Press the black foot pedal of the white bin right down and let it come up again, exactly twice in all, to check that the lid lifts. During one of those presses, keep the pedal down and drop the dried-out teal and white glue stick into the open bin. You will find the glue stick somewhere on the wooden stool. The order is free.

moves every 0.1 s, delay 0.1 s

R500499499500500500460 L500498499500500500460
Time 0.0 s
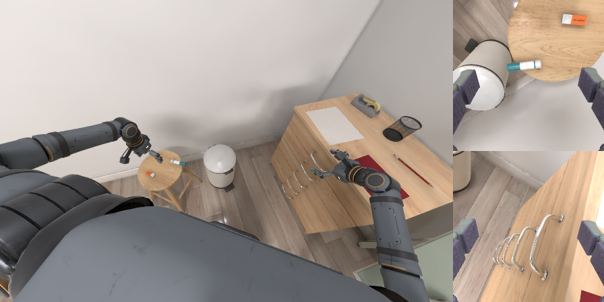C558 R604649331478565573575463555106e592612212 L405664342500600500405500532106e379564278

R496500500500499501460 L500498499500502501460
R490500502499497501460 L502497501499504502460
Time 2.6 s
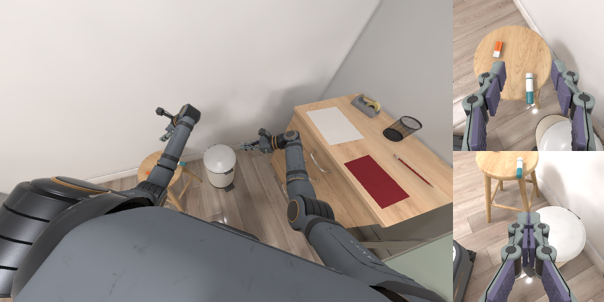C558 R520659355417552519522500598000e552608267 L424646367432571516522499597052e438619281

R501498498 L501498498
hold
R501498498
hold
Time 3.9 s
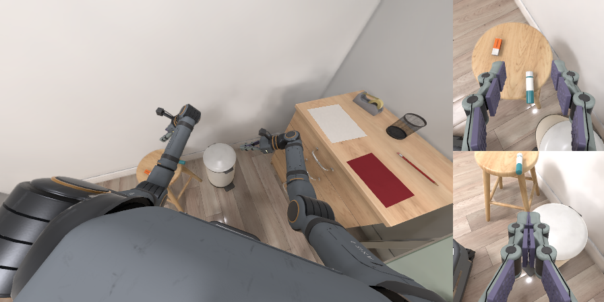C558 R520659355417552519522500597000e553609267 L424646366432571516522499598052e438620281

R500531499e502524503 L500530499e502527500
R501528499e502525502 L501528499e502527501
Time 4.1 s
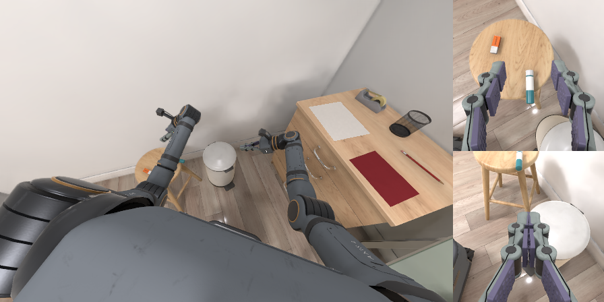C558 R520659355417552519522500598000e553608267 L424647367432571516522499598052e438619281

R501526499e501526501 L501526499e502527501
R501525499e501526501 L500525499e502527501
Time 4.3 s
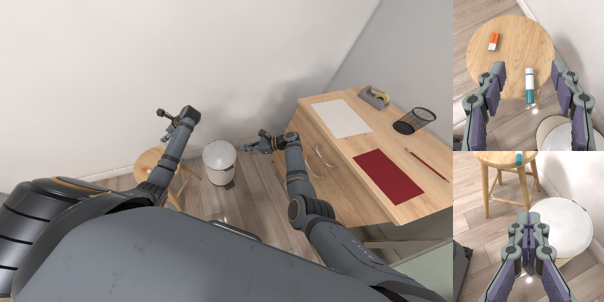C558 R520660355417552519522500598000e553607267 L424648366432571516522499598052e438619281

R500526498e501526501 L500526499e502527501
R500525499e501525501 L500525499e501526502
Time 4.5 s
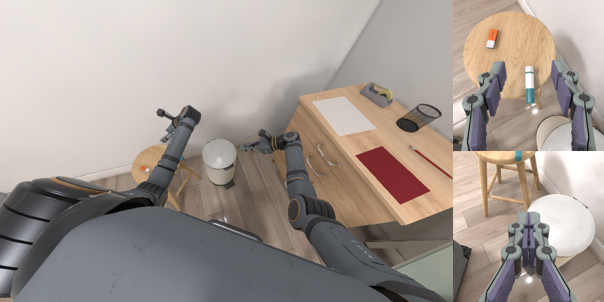C558 R520660355417552519522500598000e553609267 L424648367431571516522499598052e438620281

R500526499e501525502 L500526499e502526501
R500524499e501525502 L500524499e502526502
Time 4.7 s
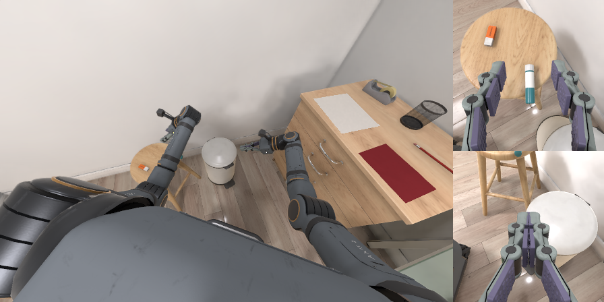C558 R520660355417552519522500598000e553609267 L424648367431571516522499598052e438620281

R500524499e500525501 L500524499e502526502
R500524499e501525501 L500524499e502526501
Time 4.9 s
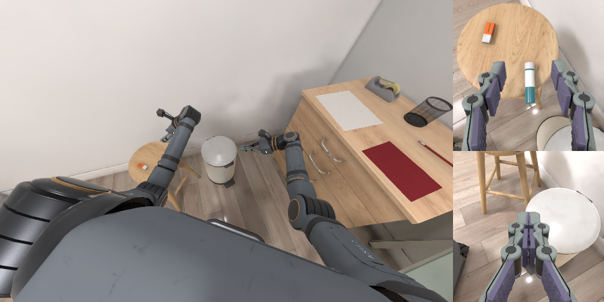C558 R520660355417552519522500598000e553607267 L424648367432571516522499598052e438619281

R500524499e501525501 L501524499e502526502
R500525499e501525501 L501525499e502526501
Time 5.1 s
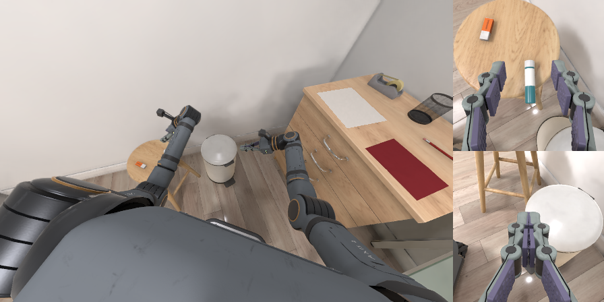C558 R520660355417552519522500598000e553607267 L424648367431571516522499598052e438619281

R501525499e501525502 L501525499e502526501
R501526499e501525502 L500525499e502526501
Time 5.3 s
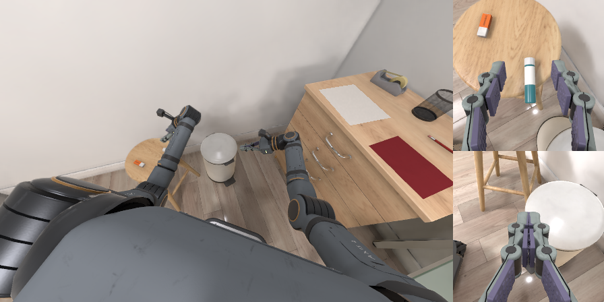C558 R520660355417552519522500597000e553607267 L424648367432571516522499598052e438619281

R501525499e501525501 L500525499e501526501
R500525499e500525501 L500525499e501526502
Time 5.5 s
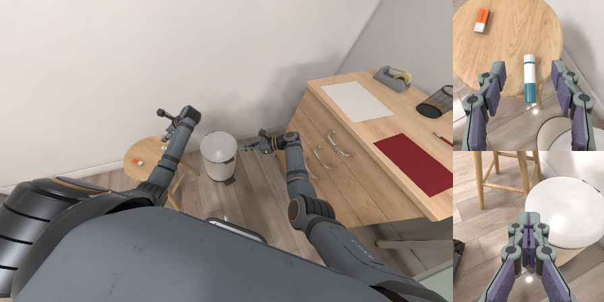C558 R520660355417552519522500598000e553607267 L424648367432571516522499597052e438619281

R500525499e500525501 L500525499e501526501
R500524499e500525501 L500524499e501526502
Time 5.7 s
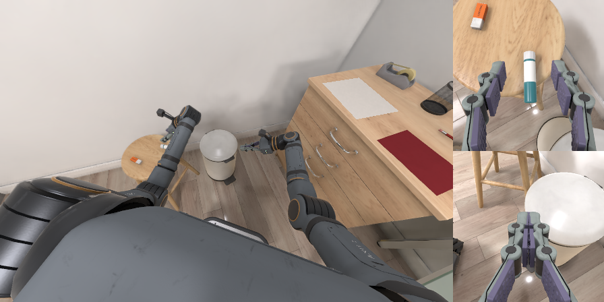C558 R520660355417552519522500597000e553607267 L424648367432571516522499597052e438619281

R500524499e500525501 L500524500e501526502
R500525499e501525501 L500525500e502526502
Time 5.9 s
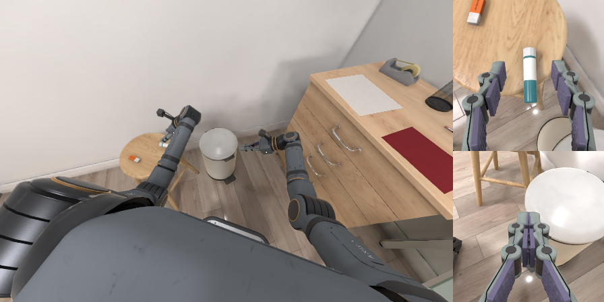C558 R520660355417552519522500597000e553609267 L424648366432571516522499598052e438620281

R500524499e500526501 L500524500e502526502
R500521499e500527500 L500520499e501526502
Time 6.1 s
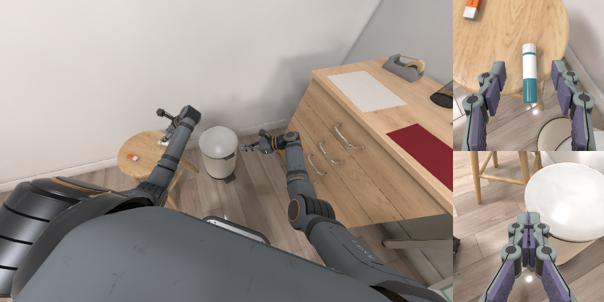C558 R520660355417552519522500598000e553607267 L424648367432571516522499597052e438619281

R500515499e499524499 L500515499e501523502
R500510499e500516500 L500509499e501515502
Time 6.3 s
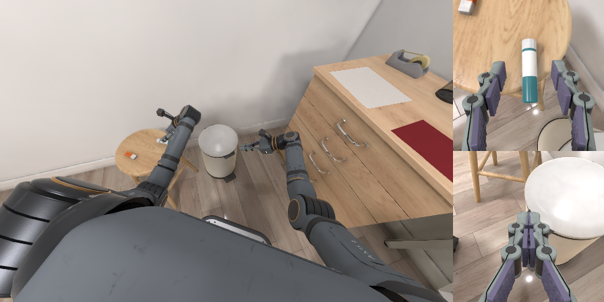C558 R520659355417552519522500597000e553608267 L424647367431571516522499598052e438619281

R500504499
hold
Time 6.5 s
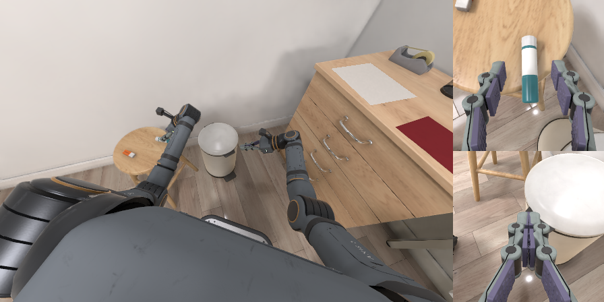C558 R520658355417552519522500597000e553608267 L424646367432571516522499597052e438619281

hold
L499504499
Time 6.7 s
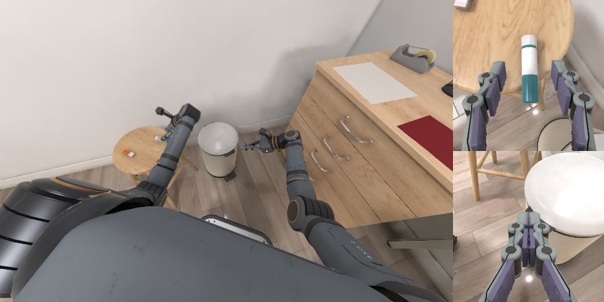C558 R520658355417552519522500598000e553608267 L424646367432571516522499597052e438619281

L497509500
L493517501500500501500
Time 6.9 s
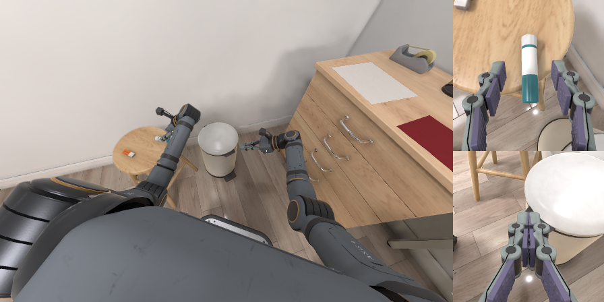C558 R520658355417552519522500598000e553608267 L424646367432571516522499597052e438619281

L490523502
L490523501
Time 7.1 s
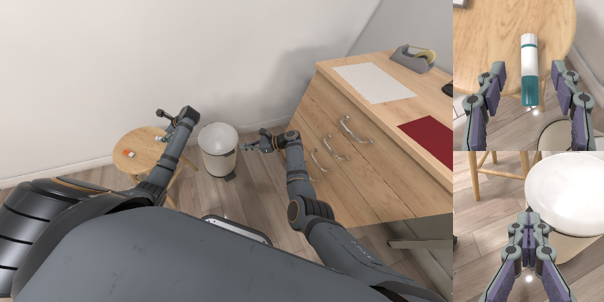C558 R520658355417552519522500597000e553608267 L422651367431571516522500598052e437619281

L492520501500500500500
L494514501
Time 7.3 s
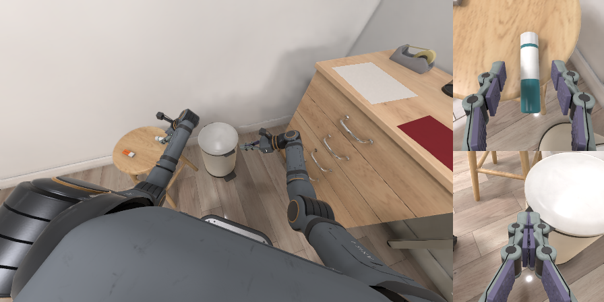C558 R520658355417552519522500597000e553608267 L421654367431571516522500598052e437619281

L495511500
hold
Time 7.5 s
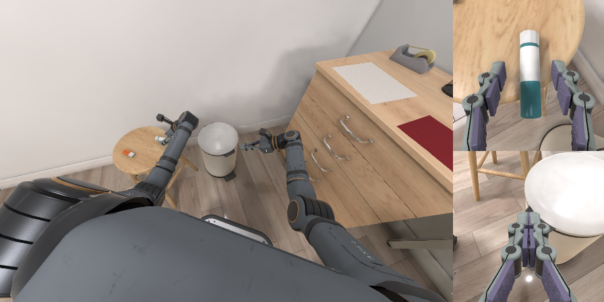C558 R520658355417552519522500597000e553608267 L420657368431571516522500598052e436619281

hold
hold
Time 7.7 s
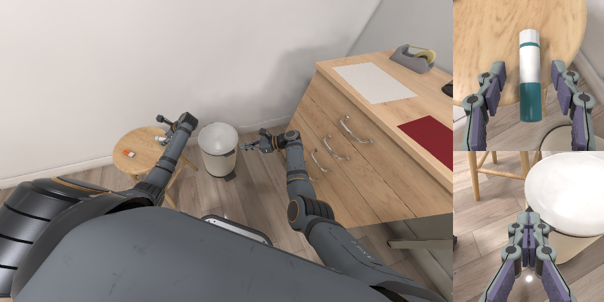C558 R520658355417552519522500597000e553608267 L419658368431571516522500598052e436619281

hold
L500499500500500500466
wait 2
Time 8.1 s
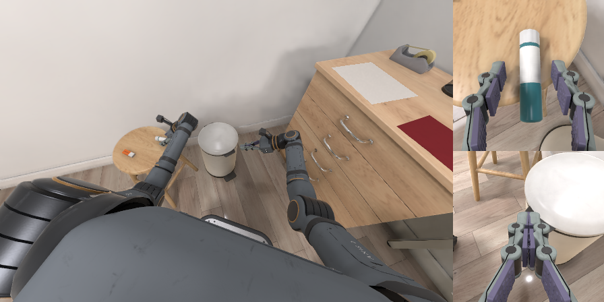C558 R520658355417552519522500597000e553608267 L419658368431571516522500598050e436619281

hold
hold
